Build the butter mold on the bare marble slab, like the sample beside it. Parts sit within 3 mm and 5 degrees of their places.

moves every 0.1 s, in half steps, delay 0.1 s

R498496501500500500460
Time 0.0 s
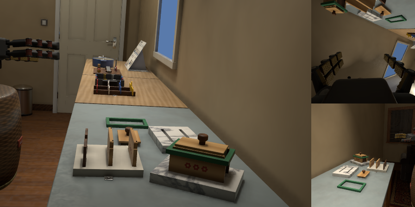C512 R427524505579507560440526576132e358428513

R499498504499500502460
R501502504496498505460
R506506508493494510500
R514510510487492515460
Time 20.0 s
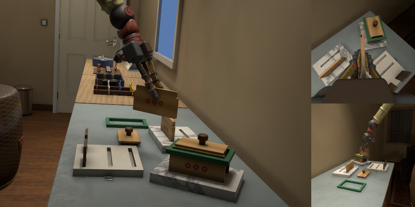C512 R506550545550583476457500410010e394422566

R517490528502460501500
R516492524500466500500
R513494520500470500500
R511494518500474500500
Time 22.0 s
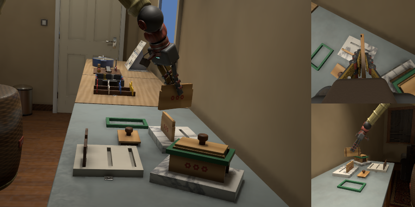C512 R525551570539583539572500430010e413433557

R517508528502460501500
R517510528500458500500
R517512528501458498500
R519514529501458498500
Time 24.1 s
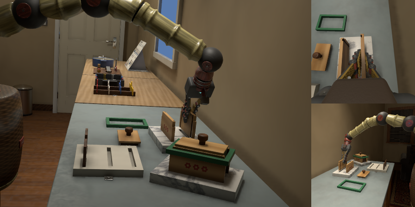C512 R539578589489583554598499521010e448481560

R495502503
R496502501
R496502501
R498504501
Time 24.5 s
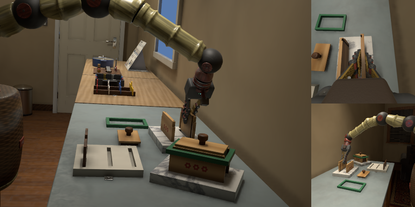C512 R539580589489583554598499521010e448482560

R498508501
R498508501
R496508499
R496508499
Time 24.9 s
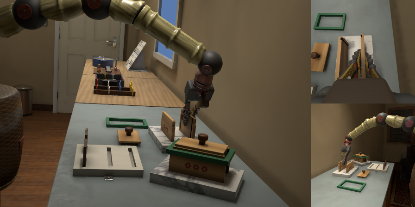C512 R539582589489583554598499521010e449483560

R498510501501500498500
R498508501
R498506501
hold
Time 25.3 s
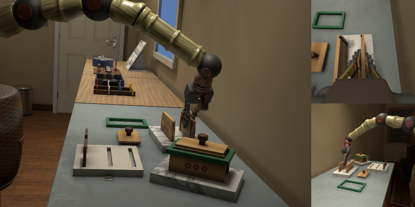C512 R539584589489583554598499521010e449484560

hold
R498496501
hold
hold
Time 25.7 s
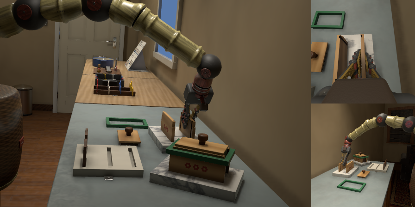C512 R539584589489583554598499521010e449484560

hold
R496496501
hold
R496496501500500500500
hold
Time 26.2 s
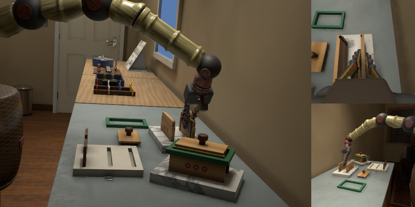C512 R539584590489583554598499521010e449484560

R496496501500500500518
hold
hold
hold
hold
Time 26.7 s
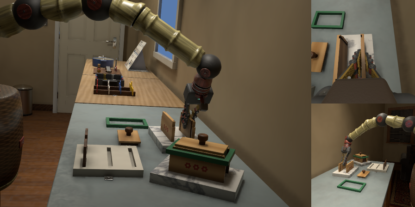C512 R538584590489583554598499521012e449484560

hold
R498496499
hold
hold
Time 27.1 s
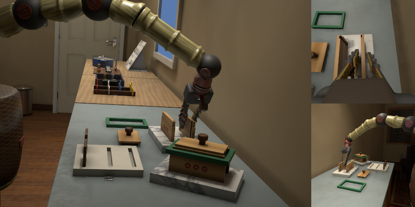C512 R539584590489583554598499521028e449484560

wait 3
R496496501
hold
hold
R496488501
R496476499
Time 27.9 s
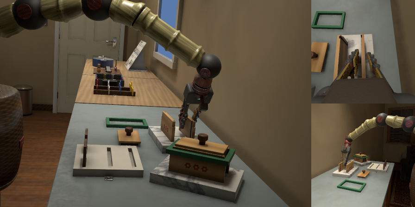C512 R538584590489583554598499521028e449483560

R498450499
R495430496500500500504
R475418486
R450426471
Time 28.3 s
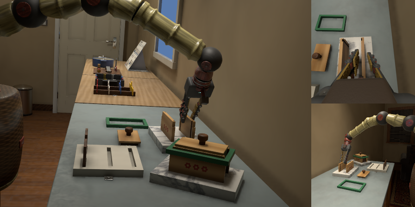C512 R538574589489583554598499521028e446475560

R428438453498502499500
R411456442
R402470437498502501500
R400482437498502501500
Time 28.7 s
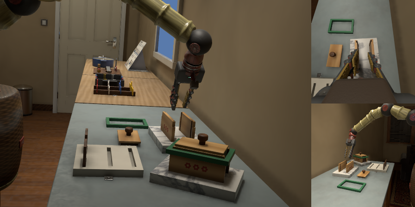C512 R521563578491584554598498519032e434456555

R400488437496502501500
R401492435
R400496437495500503500
R400500437
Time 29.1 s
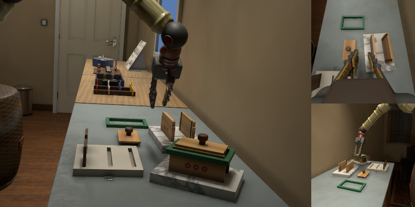C512 R501562565492585552598498518032e422444550

R400502437498502501500
R399504434498502501500
R398506436496502501500
R400510437
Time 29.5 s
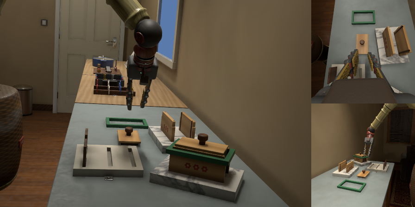C512 R484563554493586551599499516032e411436545

R401514439496502501500
R404518438
R407520441
R416524446497500503500
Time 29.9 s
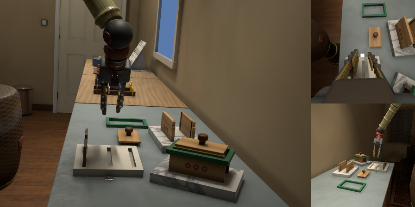C512 R465566542494587550599499515032e401432539

R431528458
R450530471498502501500
R471526485
R487520494498500501500
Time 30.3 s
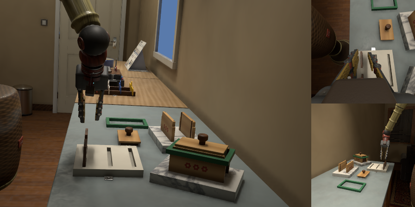C512 R452573533494587549599499513032e399432535

R498510499
hold
hold
hold
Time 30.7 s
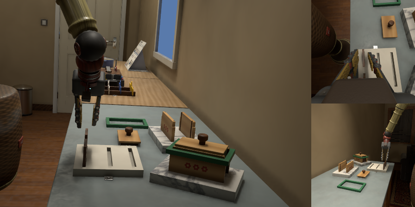C512 R452575533493587548599500514032e400433534

R497504503499500498500
R497514503497500495500
R499530504
R499538504
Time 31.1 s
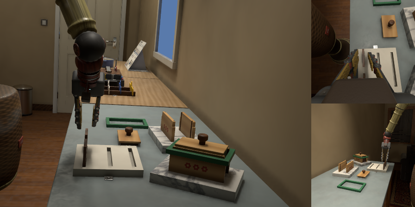C512 R452578533495588547599498514032e400434534

R497540503
R498532501500502500488
R498520501
R496512501
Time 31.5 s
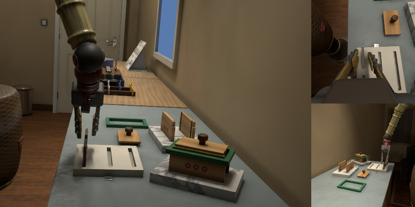C512 R452585533495588547599499513032e404438532

R498504501
hold
hold
R497498503498500499480
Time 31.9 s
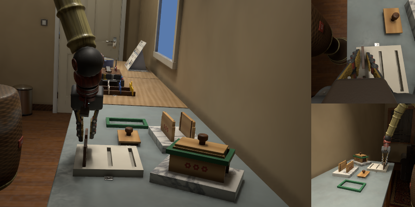C512 R452586533495588547599499513020e405439531

Re512500495
hold
hold
hold
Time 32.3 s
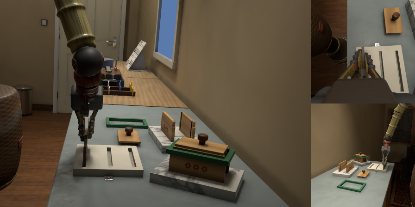C512 R452586533495588547599499513007e405438531

R498496501
hold
hold
hold
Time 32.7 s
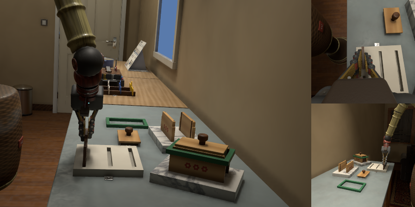C512 R452586533495588547599499513007e405438531

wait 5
R499486504
R499474504
R507454506500504500500
R517444511500510500500
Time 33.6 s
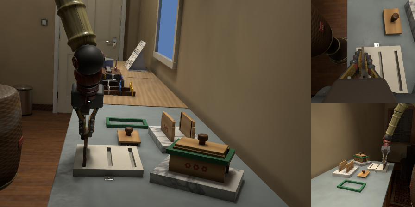C512 R452582534495588547599499512007e403436533

R540438520500522500500
R559440532500532500500
R572446538500538500500
R576450539501540498500
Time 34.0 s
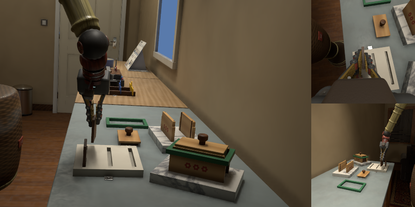C512 R461572538502588547600499496007e399430539

R576454539502542499500
R574458539502542499500
R574462539501542498500
R576464539501542498500
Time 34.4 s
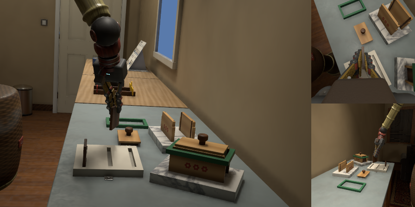C512 R479563547517588544594499465007e398428545

R576464539500542500500
R576466539500542500500
R576468539501542498500
R574472539501542498500
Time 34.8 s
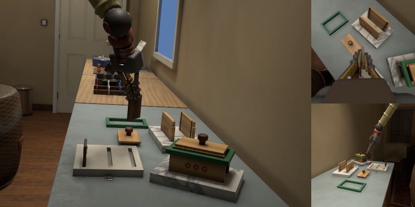C512 R494556554529588538580500440007e399426552

R574474539499542498500
R575474537499540498500
R575478537501540498500
R575482537501542498500
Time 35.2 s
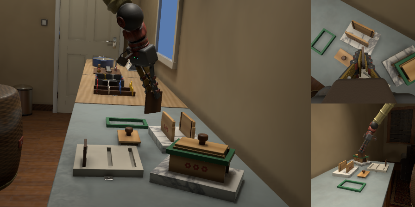C512 R510552562538588528560499420007e402426558

R575486537500542500500
R572490538498542499500
R571498536499540498500
R563510534499536498500
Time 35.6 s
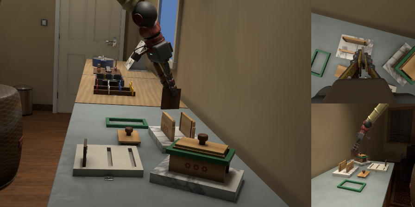C512 R523551568544588517538499408007e408429564

R547526525501528498500
R531536516501518498500
R513536504
R502524499
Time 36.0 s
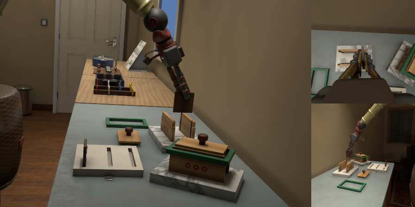C512 R533556573547588509522499402007e415434568

R497508497
hold
R496498499500502500500
hold
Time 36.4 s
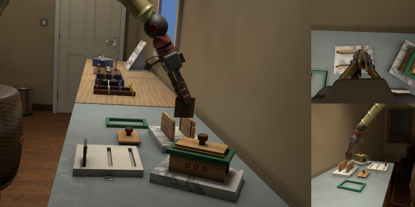C512 R533559573547588509522499402007e416435568

hold
hold
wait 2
R497496497
R497496495
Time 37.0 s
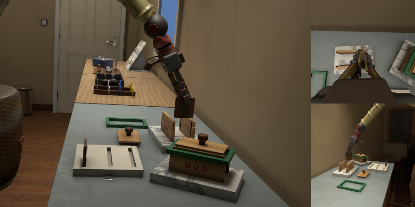C512 R533559573547588509521499402007e416435568

hold
hold
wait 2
R498498499
R499502498
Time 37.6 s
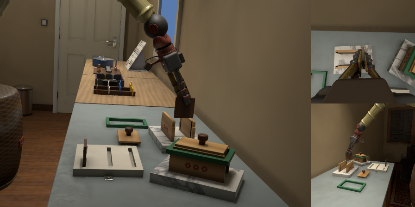C512 R533559573547588509521499402007e416435568

R499504498
R499504498502500501500
R498504499
R498506499
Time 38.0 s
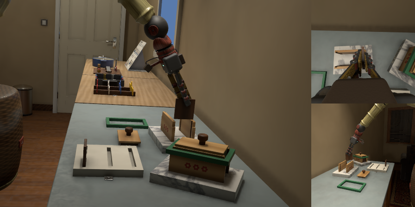C512 R533560572547588510521500402007e417436567

R498508499
R498508499
R496508499
R496506499
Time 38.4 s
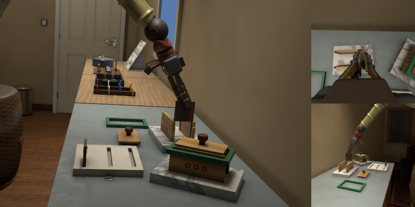C512 R533563572547588510521500402007e418437567

hold
R498498499
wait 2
R498502499
R498510499
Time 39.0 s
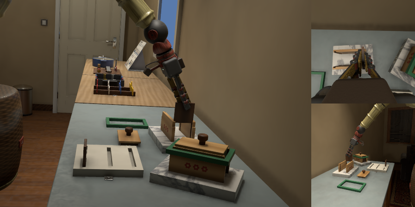C512 R533564572547588510521500402007e418437567

R498522499
R499530498501500498500
R498536499
R496536499
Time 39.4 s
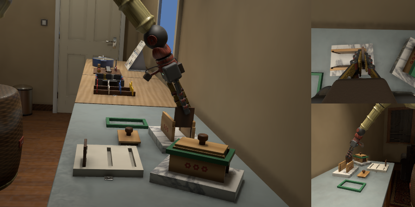C512 R533570572547588510521500402007e421440567

R496536499
R496536499
R496532499
R496526499
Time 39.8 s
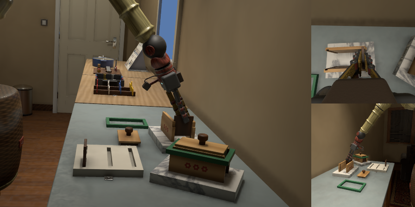C512 R533579572547588510521500402007e424444567

R498516499
R498510499
R496504499
hold
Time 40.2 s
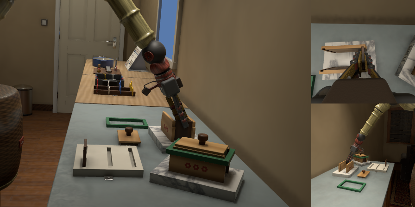C512 R533581572547588510521500402007e425446567

hold
hold
R498498499500500500516
hold
hold
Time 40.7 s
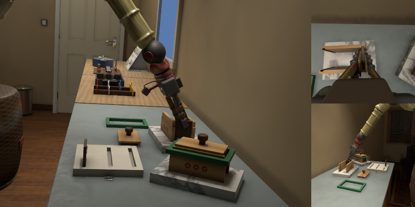C512 R533581572547588510521500402007e425446567

hold
hold
hold
hold
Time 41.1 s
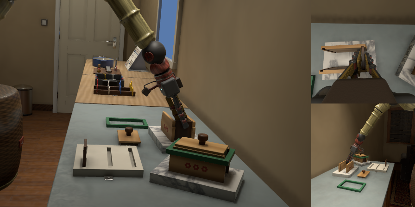C512 R533581572547588510521499402023e425446567

hold
hold
hold
R496486499
R496472499
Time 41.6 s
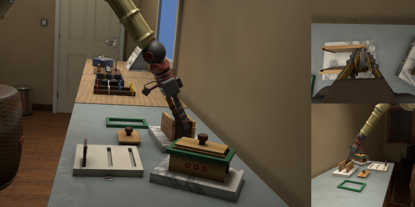C512 R533580572547588510521500402023e425446567

R495448496
R488434490500504500500
R473426473500518500500
R451436456500530500509
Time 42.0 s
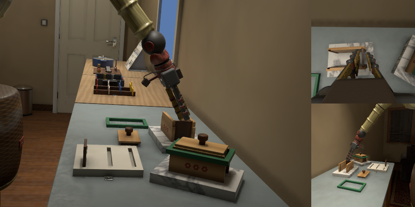C512 R531569570548587508516500401023e419438567

R437454446500538500500
R432468440500540500500
R433480438499542502500
R433486438499542502500
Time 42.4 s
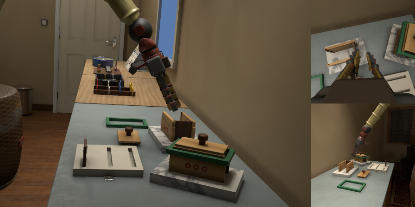C512 R516562558548587493486500401032e408429566

R432490440498544501500
R430492439498544499500e470488497
R430494439498542499500e474488496
R430496439500542500500
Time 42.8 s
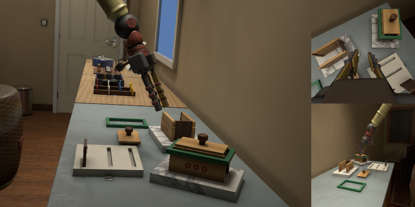C512 R505561548545587481462500408032e400425565

R430500439499542502500
R430502439499544502500
R430504441499542502500
R430504441499542502500
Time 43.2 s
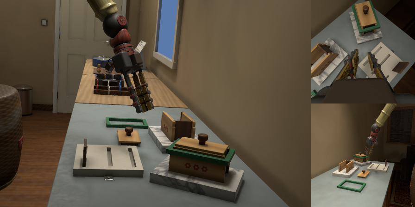C512 R491561536538587470437500422032e394424564

R430506441498542499500
R430508441498542499500
R430508441499542502500
R430510441499542502500
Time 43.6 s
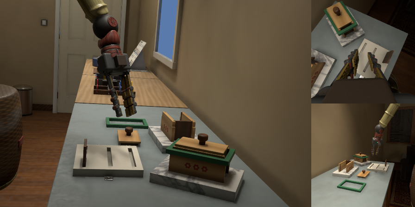C512 R478563524528587460418500443032e390424562

R429514443499542502500
R429516443498542499500
R433516444498540499500
R436520449499538502500
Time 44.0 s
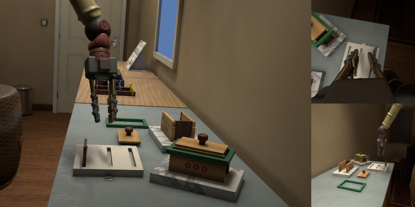C512 R464567513516587454405501469032e388425559

R448524459499532502500
R459526469500524500500
R476524482498514499500
R490518493
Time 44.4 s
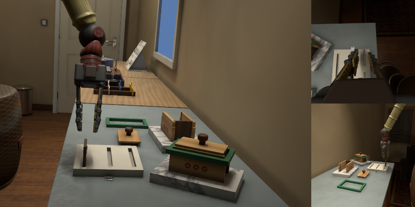C512 R456572506507588452401500486032e390428556

R498510501
hold
hold
hold
